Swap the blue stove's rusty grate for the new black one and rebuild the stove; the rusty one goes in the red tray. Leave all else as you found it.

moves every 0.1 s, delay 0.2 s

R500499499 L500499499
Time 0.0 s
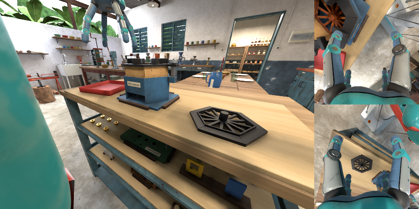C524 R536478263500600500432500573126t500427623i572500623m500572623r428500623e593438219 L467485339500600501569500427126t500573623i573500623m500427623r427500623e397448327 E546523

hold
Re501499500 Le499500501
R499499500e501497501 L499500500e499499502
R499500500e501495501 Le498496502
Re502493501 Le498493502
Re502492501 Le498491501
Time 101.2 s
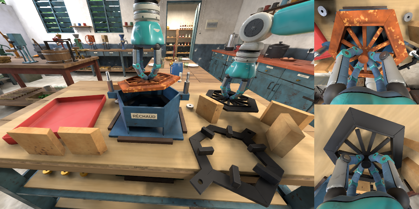C533 R571544341500600500494500400014t500483622i515500622m500511622r488500622e606478277 L493519328500600499575500566009t500510622i523500623m500488622r495500620e425471303 E506532

Li454500464m500534467r527500472
Lt500476480
hold
hold
L500497496501507501500
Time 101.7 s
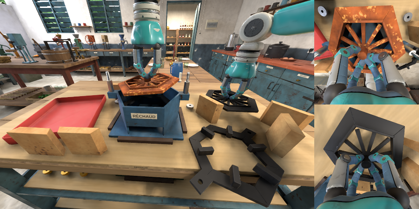C533 R571544341500600500494500400014t500483622i515500622m500511622r488500622e606478277 L493519328500600499575500566001t500507620i527500624m500493620r499500617e425471303 E506532

L499499494501514501500
Rt500529479m501464467 L499500493501517500500
L499501494500517500500
L499501495500517500500
L500501496500515500500
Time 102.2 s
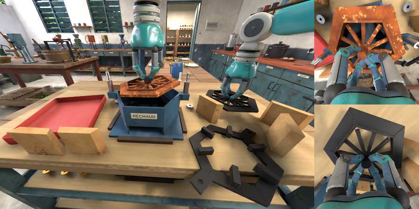C533 R571544341500600500494500400014t500483622i515500622m500511622r488500622e606478277 L493521326500600500587500550001t500507620i527500624m500493620r499500617e425471303 E506532

L500503497501510500500
L500505497501505500500
L499505497
L499507498t500481486i461500476m500527478r522500481
L499504498500500500500t500493496i485500495m500510494r508500494
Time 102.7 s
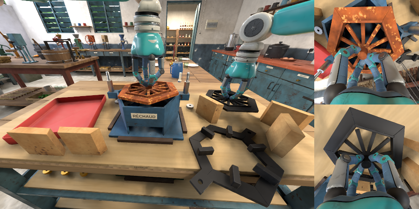C533 R571544341500600500494500400014t500483622i515500622m500511622r488500622e606478277 L493525326500600500595500532001t500507620i527500624m500493620r499500617e424473303 E506532

Rt500529478m501464467r536500467 L499501499t500501500i501500500m500499500r499500500
Rm501464467 L498502500t500502500i502500500m500498500r498500500
Rm501464467 L498502501t500503500i502500500m500497500r497500500
Rm501464467 L498501502t500503499i503500499m500497499r496500500
Rm501464467 L498499502t500515501i509500499m500485501r482500504
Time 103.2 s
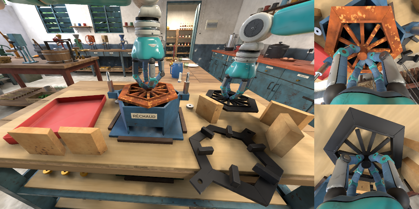C533 R571544341500600500494500400014t500483622i515500622m500511622r488500622e605478278 L493527326500600500595500532007t500510621i529500625m500490621r497500618e424474303 E506532

Rm501464468 L498499502t500519501i506500499m500481501r477500505
Rm501464468 L498498502t500517502i502500499m500483502
Rm502464468 L499498501t500507501i496500499m500492501
Rm502464467 L499498500t500500501i493500500m500498501r495500501
Rm502464468 L499497499
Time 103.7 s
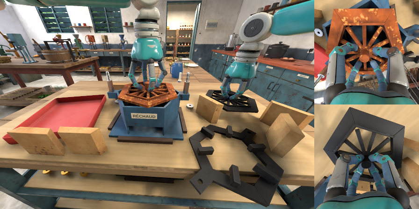C533 R571544341500600500494500400014t500483622i515500622m500511622r488500622e606478278 L492527328500600500595500532043t500529622i535500623m500472622r476500622e424474303 E506532

Rm502464468 L499496499
Rm502464468
Rm502464468 L500497498
Rm502464468 L500497498
Rm502464468r536501468
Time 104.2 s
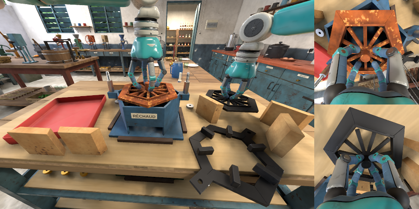C533 R571544341500600500494500400014t500483622i515500622m500511622r488500622e606478278 L492527328500600500595500532042t500528623i529500624m500472623r473500623e424474303 E506532

Ri461501463m502464468r536501468
Ri461501463m502464468r536501468
Ri461501463m502464468 Lt500496500i495500500m500504500r504500500
Ri461501463m502464468 L499501500t500495500i494500500m500505500r505500500
Ri461501463m502464468 L498503502t500495500i494500500m500505500
Ri461501463m502465468 L498503501t500495500i494500500m500505500r505500500
Ri461501463m502465468r536501468 L499500499t500495500i494500500m500505500r505500500
Rt501529477i461501463m502465468r536501468 Lt500495500i494500499m500505500r505500500
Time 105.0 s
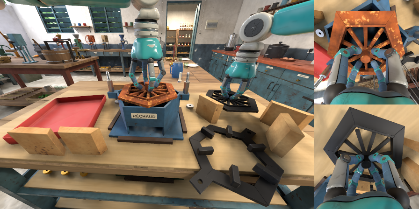C533 R571544341500600500494500400014t500483622i515500622m500511622r488500622e606478278 L492527329499600500595500532034t500523623i524500624m500476623r476500623e424474303 E506532

Ri461501463m502465468r536501468 Lt500495500i494500499m500505500r505500500
Ri461501463m502465468r536501468 Lt500495500i494500500m500505500r505500500
Ri461501463m502464468r536501468 Lt500495500i499500500m500505500r505500500
Ri461501463m502464468r536501468 Lt500500499m500505500r505500500
Ri461501463m502465468r536501468 Lm500506500r505500500
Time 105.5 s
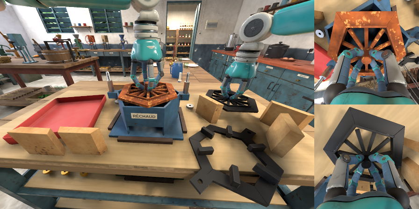C533 R571544341500600500494500400014t500483621i515500622m500511622r488500622e606478278 L492528329500600500595500532022t500517624i518500624m500482623r483500623e424475303 E506532

Ri461501463m502465468r536501468 Lt500492496i489500495m500509496r508500496
Rm502465468r536501468 Lt500480490i473500484m500524485r523500485
Rm502465468r536501468 Lt500474485i465500476m500531476r531500476
Ri461501462m502465468r536501468
Ri461501462m502465468r536501468 Li468500477
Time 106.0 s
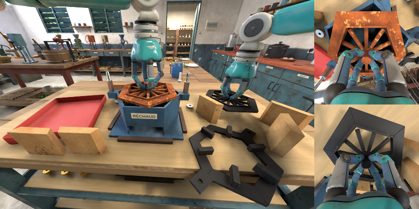C533 R571544341500600500494500400014t500483621i515500622m500511622r488500622e606478278 L492528329500600500595500532015t500515623i516500623m500486623r487500623e424475303 E506532

Ri461501462m502465468r536501468 L500497498
Ri461501462m502465468r536501468 L500492498
Ri461501462m502465468r536501468 L500485498
Ri461501462m502465468r536501468 L500476499t500474482i465500472m500533472r533500473
Ri461501462m502465468r536501468 L500471499t500471480i462500468m500536468r535500469
Ri461501462m502465468r536501468 L500469498t500469476i459500463m500538463r538500464
Ri461501462m502465468r536501468 L500473498
Ri461501462m502465468r536501468 L499483498
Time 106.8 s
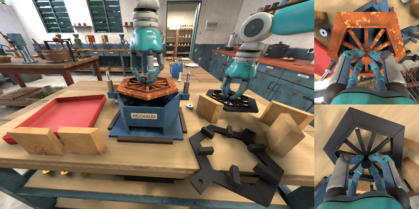C533 R571544341500600500494500400014t500483621i515500622m500511622r488500622e606478277 L492521329499600500595501532015t500514623i515500623m500487623r487500623e424471303 E506532

Ri461501462m502465469r536501469 L499492498i460501464
Ri461501462m502465469r536501469
Rt501529477i461501462m502465469r536501469
Rt501529477i461501462m502465469r536501469
Rt501529477i461501462m502465469r536501469
Rt501529477i461501462m502465468r536501469 L500495497
Rt501529477i461501462m502465469r536501469
Rt501529477i461501462m502465469r536501469
Rt501529477i461501462m502465469r536501469
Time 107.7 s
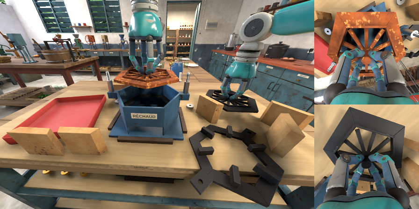C533 R571544341500600500494500400014t500483621i515500622m500511622r488500622e606478277 L492515329500600500595500532014t500514623i515500623m500487623r487500622e424468303 E506532

Rt501529477i461501462m502465469r536501469
Rt501529477i461501462m503465469r535501469
R499488498t501529477i461501462m503465469r535501469 L496489498
R499476498i461501462m503465469r535501470e501487502 L490480498
R496462498t501529477i461501462m503465469r535501470e502480501 L478474498500499500500
R489452496t501529477i461501462m503465469r535501470e499477503 L464474498500498500500
R480449495t501529477i461501462m503465469r535501470e494476505 L453478499500498500500
R471452494t501529477i461501462m503465469r535501470e489477507 L449484500500498500500
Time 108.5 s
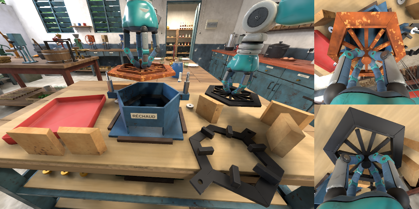C533 R571536341500600500494500400014t500483621i515500622m500511622r488500622e606474277 L487510329500600500595500532014t500514623i515500623m500487623r487500622e420465303 E506532

R464457493t501529477i461501462m503465469r535502470e484481508 L448489500500498500500
R460462491t501529477i461501462m503465469r535502470e480482509 L448493499500498500500
R457466491t501529477i461501462m503465469r535502470e476484510 L448496499500498500500t500470477i460501464m501538463r538501464
R454472490t501529477i461501461m503465469r535502470e474488509 L448500499500498500500i460501464m501538463r538501464
R451476490t501529477i461501462m503465469r535502470e469489510 L449504500500498500500i460501464m501538463r538501464
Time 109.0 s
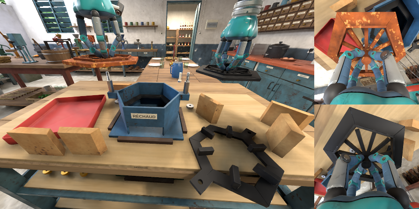C533 R555514338500600500494500400014t500483621i515500622m500511622r488500622e600463281 L460504330500600500593500536014t500514623i515500623m500487623r487500622e397462296 E506532

R450479490t501529477i461501461m503465469r535502470e466489509 L450509499500498500500i460501464m501538463r537501464
R450482490t501529477i461501462m503465469r535502470e464492508 L451514499i460501464m501538463r537501464
R449485489t501529477i461501462m503465469r535502470e463493506 L454518499500499500500i460502464m501538463r537501464
R449490489t501529477i461501461m503465469r535502470e460496505 L460526499500498500500i460502464m501538463r537502464
R448494490t501529477i461501461m503465469r535502470e457498503 L465532499i460502464m501538463r537502464
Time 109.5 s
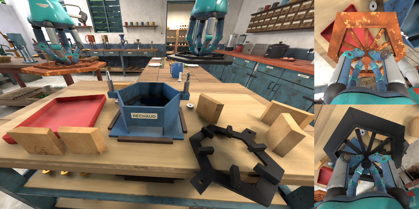C533 R528504334500600500494500400014t500483621i515500622m500511622r488500622e583457286 L433510331500600500592500539014t500514623i515500623m500487623r488500622e377464284 E506532

R449500490t501529477i461501461m503465469r535502470e455499501 L472538498500498500500i460502464m501538463r537502464
R450507490t501529477i461501462m503465469r535502470e456503498 L482542498500498500500i460502464m501538463r537502464
R459518491t501529477i461501461m503465469r535502470e464511497 L491541498501498501500i460502464m501538463r537502464
R471530493t501529477i461501461m503465469r535502470e476518497 L497535498i460502464m501538462r537502464
R485537495t501529477i460501461m503465469r535502470e486520499 L500523498i460502464m501538462r537502464
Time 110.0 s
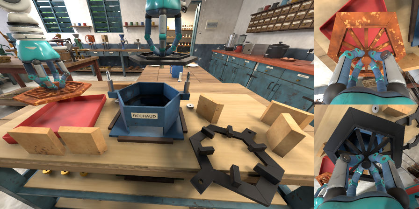C533 R500505330500600500494500400014t500483621i515500622m500511622r488500622e559457288 L415531331500600499591500542014t500514623i515500623m500487623r488500622e369471276 E506532

R494535497t501529477i461501462m503465469r535502471e495521499 L501510498500500500500i460502464m501538463r537502464
R500524498t501529477i461501462m503465469r535502471e500517500 L501500498i460502464m501538463r537502464
R501509498t501529477i461502462m503465469r535502471e501508500 Li460502464m501538463r537502464
R501500498t501529477i461501461m503465469r535502470e501501500 Li460502464m501538463r537502464
Rt501529477i461502461m503465469r535502470e500499500 L500495498i460502464m501538463r537502465
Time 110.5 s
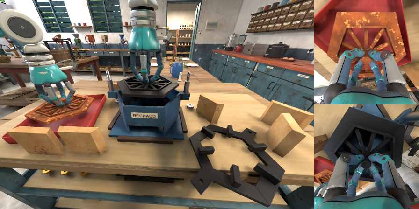C533 R491524328500600500494500400014t500483621i515500622m500511622r488500622e551467287 L414544331500600500590501543014t500514623i515500623m500487623r488500622e370477276 E506532

Rt501529477i461502461m503465469r535502470 Li460502464m501538463r537502465
R500495498t501529477i461502462m503465469r535502471 Li460502464m501538463r537502465
Rt501529477i461502462m503465469r535502471 Li460502464m501538463r537502465
Rt501529477i461502461m503465469r535502471 Li460502464m501538463r537502465
Rt501529477i461502461m503465469r535502471 Li460502464m501538463r537502465
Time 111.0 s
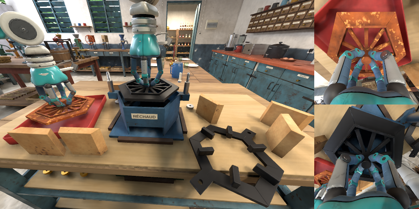C533 R491526328500600500494500400014t500483621i515500622m500511622r488500622e551469287 L414545331500600500590501543014t500514623i515500623m500487623r488500622e370477276 E506532

Rt501529477i461502461m503465469r535502471 Li460502464m501538463r537502465
Rt501529477i461502461m503465469r535502471 Li460502464m502538463r537502465
R501494497t501529477i461502461m503465469r535502471 L501494499i460502464m502538463r537502465
Rt501529477i461502461m503465469r535502471 Li460502464m502538463r537502465
Rt501529477i461502461m503465469r535502471 Li460502464m502538463r537502465
Rt501529477i461502461m503465469r535502471 Li460502464m502538463r537502465
Rt501529477i461502461m503465469r535502471 Li460502464m502538463r537502465
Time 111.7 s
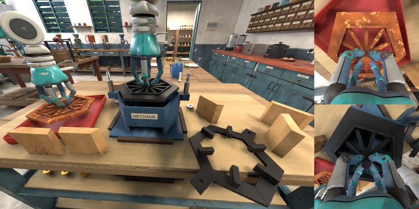C533 R491526328500600500494500400014t500483621i515500622m500511622r488500622e552469287 L414545331500600500590501543014t500514623i515500623m500487623r488500622e370477276 E506532

Rt501529477i461502461m503465469r535502471 L500497498i460502464m502538463r537502465
R500498497t501529477i461502461m503465469r535502471 L500508498i460502464m502538463r537502465
R500501497t501529477i461502461m503465469r535502471 L500519498i460502464m502538463r537502465
R500503497t501529477i461502461m503465469r535502471 L501520498t501470477i460502464m502538463r537502465
R500503498t501529477i461502461m503465469r535502471 L501514498i460502464m502538463r537502465
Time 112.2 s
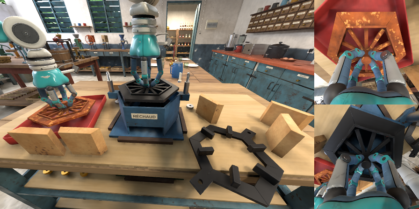C533 R491527328500600500494500400014t500483621i515500622m500511622r488500622e552469287 L414549331499600500590501543014t500514623i515500623m500487623r488500622e370478276 E506532

R500504497t501529477i461502461m503465469r535502471 L501505498i460502464m502538463r537502465
R500504497t501529477i461502461m503465469r535502471 Lt501470477i460502464m502538463r537502465
R500501498t501529477i461502461m503465469r535502471 Lt501470478i460502464m502538463r537502465
Rt501529477i461502461m503465469r535502471 Lt501470478i460502464m502538463r537502465
Rt501529477i461502461m503465469r535502471 Lt501470478i460502464m502538463r537502465
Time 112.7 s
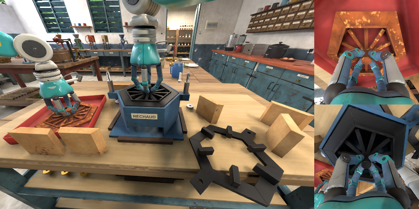C533 R491531328500600500494500400014t500483621i515500622m500511622r488500622e552472287 L414555331500600500590500543014t500514623i515500623m500487623r488500622e371482277 E506532

Rt501529477i461502461m503465469r535502471 Lt501470478i460502464m502538463r537502465
R501496498t501529477i461502461m503465469r534502471 Lt501470478i460502464m502538463r537503465
R501503498t501529477i461502461m503465469r534502471 Lt501470478i460503464m502538463r537503465
R500512498t501529477i461502461m503465469r534502471 L500496498500500500500t501470478i460503464m502538463r537503465
R500516498t501529477i461502461m503465469r534502472e498509499 Lt501470478i460503464m502538463r537503465
R500514498t501529477i461502461m503465469r534502472e498508499 Lt501470478i460503464m502538463r537503465
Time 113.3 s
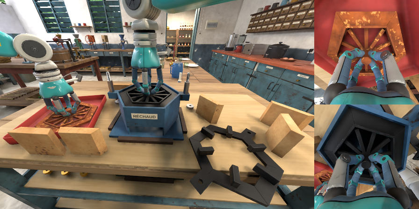C533 R492534328500600500494500400014t500483621i515500622m500511622r488500622e552473287 L414555331500600500590500543014t500514623i515500623m500487623r488500622e371482277 E506532

R500510498t501529477i460502461m503465470r534502472e498506499 Lt501470478i460503464m502538463r537503465
R500506498t501529477i461502461m503465469r534502472e497505500 Lt501470478i460503464m502538463r537503465
R500502498t501529477i461502461m503465469r534502472e500503499 Lt501470478i460503464m502538463r537503465
Rt501529477i461502461m503464469r534502472 Lt501470478i460503464m502538463r537503465
Rt501529477i461502461m503464469r534503472 Lt501470478i460503464m502538463r537503465
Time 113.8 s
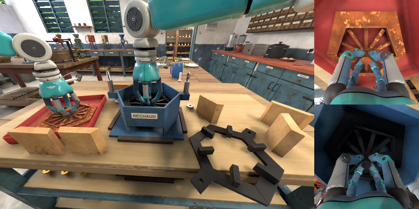C533 R491542328500600500494500400014t500483621i515500622m500511622r488500622e550477286 L414555331500600500590500543014t500514623i515500623m500487623r488500622e371482276 E506532

Rt501529477i461502461m503464469r534503472 Lt501470478i460503464m502538463r537503465
R500500499t501523484i467502473m502471478r528502480 L500499499t501476485i466502475m502532475r531502476
Rt500509496i487501493m501489494r511501495 Lt500491496i487501494m501513494r512501494
Rt500499500i501500500m500501500r499500500 Lt500501500i501500500m500499500r499500500
Rt500498500i502500500m500502500r498500500 Lt500502500i502500500m500498500r498500500
Rt500497500i502500500m500503500r497500500 L500499499t500503499i503500499m500497499r497500499
Rt500497500i503500500m500504500r496500500 Lt500504499i503500499m500497499r497500499
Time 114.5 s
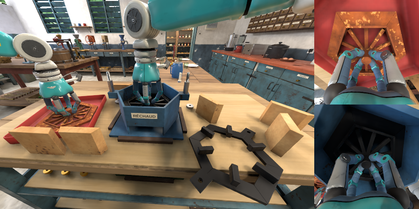C532 R491542328500600500494500400018t500481622i517500623m500513623r486500623e550478287 L414555332500600500590500543018t500516623i517500624m500485624r486500623e371482277 E506532

Rt500493501i507500500m500512500r489500500 Lt500509500i508500500m500491500r490500500
Rm500510500r491500500 Lt500507500i506500500
Rt500498501r490500500 Lr493500501
Lt500501500m500497500
R500496499t500496500i506500500m500506500r490500500 L500497499t500504500i505500500m500495500r495500500
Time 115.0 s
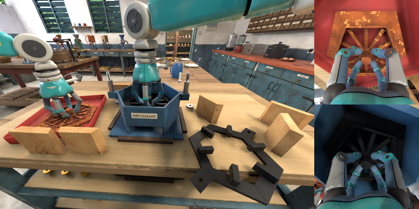C532 R491542328500600500494500400034t500474623i523500623m500522623r478500623e550478287 L414555332500600500590500543034t500524623i524500623m500477623r477500623e371482277 E506532

R500485499t500495500r493500500 L500487499t500505500i505500500m500495500r495500500
R501471499r497500500 L501475498r495500500
R504458498500499500500e511475503 L508466491500498500500
R509450496500498500500e515469504 L517463483500495500500
R520451492500497500500 L526467475500494500500
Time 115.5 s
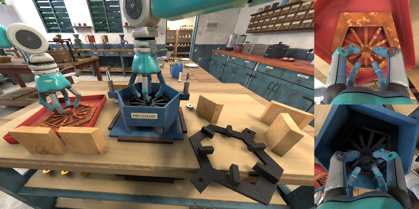C532 R492534328500600500494500400044t500470623i529500623m500529623r469500623e551475287 L415548331500600500590500544045t500529623i529500623m500471623r471500623e370480276 E506532

R532457489500496500500 L531473470500493500500
R543470486499496500500 L534480466500493500500
R549479485500497500500 L535482466500493500500
R552489483500497500500 L536484465500493499500
R552495483499496500500e554497489 L536486465500493499500
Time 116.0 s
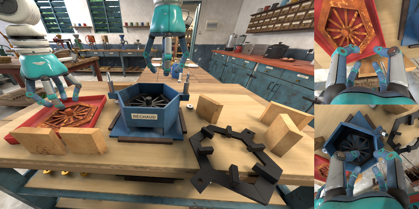C532 R508513323500600500500500400045t500470623i530500623m500529623r470500623e569462289 L430534316500600500584500554046t500530623i529500623m500471623r470500623e370474277 E506532

R553500482499496500500e552496485 L536491463499493500500
R553503483500496500500e552501481 L535496465499493500500
R552507483500496500500e549503478 L527507473500494500500
R551509483499496500500e546504475 L517515483500496500500
R551512483499496499500 L508513491
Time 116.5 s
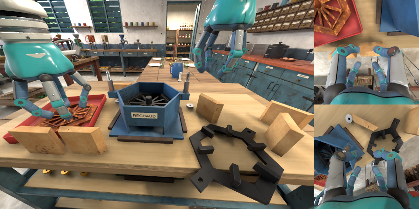C532 R537512314499600501507501400045t500470623i530500623m500529623r470500623e599460282 L450530297500600500577500564046t500530623i529500623m500471623r470500623e377475284 E506532

R551513484500496499500 L503505496
R550516484500496500500
R549518483500496500500
R548520484500497500500
R545523485500497500500
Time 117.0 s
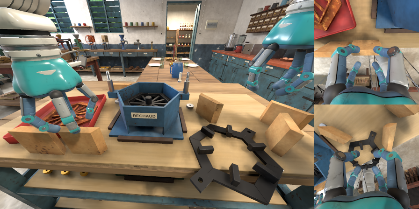C532 R564520305499600500515500401045t500470623i530500623m500529623r470500623e622463265 L453535294500600500575500566046t500530623i529500623m500471623r470500623e381480287 E506532

R535527489500497500500
R522527492500497499500
R511517496 L499500500
R504506499
L500499499
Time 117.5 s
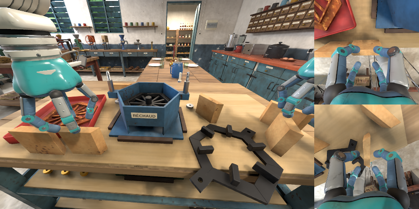C532 R583534299500600500520500402045t500470623i530500623m500529623r470500623e635467250 L453534294500600500575500566046t500530623i529500623m500471623r470500623e381480287 E506532

R499499499
R499499499
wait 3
L500499500
R499499500 L499500500
hold
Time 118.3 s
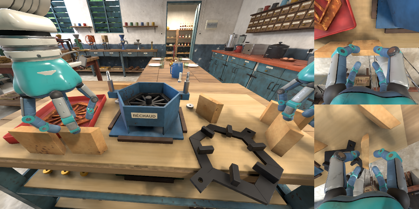C532 R584535299500600501520500402045t500470623i530500623m500529623r470500623e635467249 L453535294500600500575500566046t500530623i529500623m500471623r470500623e381480286 E506532

R500499500
hold
hold
R499510500e498501503 L500510499500498500500
R499521501500499500500t500504500i497500500m500497500r503500500e497508505 L500521498500497500500t500497500i496500500m500504500r504500500e500507499
R499521501i496500500r504500500 L500522497i495500499m500506499r505500499e501512498
